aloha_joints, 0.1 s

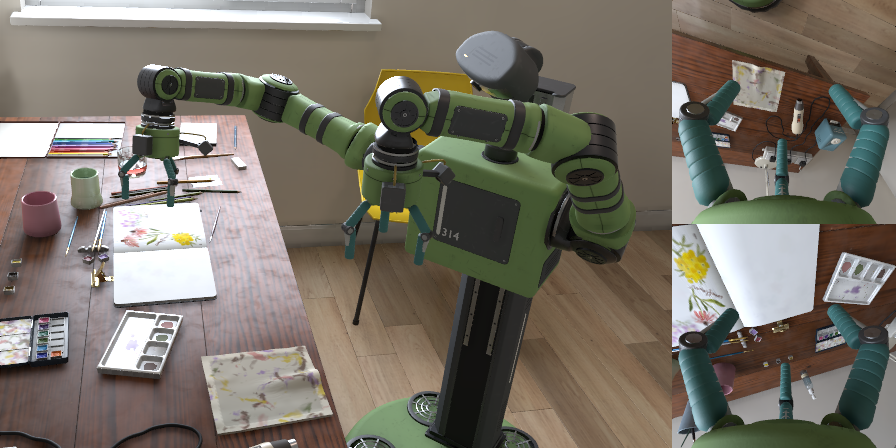R joints 31 102 -18 82 109 -94 7, 372 -566 166, 23 13 -97, 28 94 19, 102. L joints 138 1 -113 62 -38 98 -126, 453 -20 299, 0 0 -100, 0 100 0, 102. Torso joints 543. Camera 1330 407 874, -76 -44 -48, -54 84 7
[2.414, 0.017, -1.971, 1.080, -0.671, 1.704, -2.193, 1.00, 0.544, 1.782, -0.315, 1.425, 1.894, -1.632, 0.124, 1.00, 0.543]

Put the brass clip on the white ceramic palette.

[2.413, 0.017, -1.972, 1.081, -0.672, 1.703, -2.193, 1.00, 0.693, 1.655, -0.481, 1.289, 1.786, -1.619, 0.050, 1.00, 0.543]
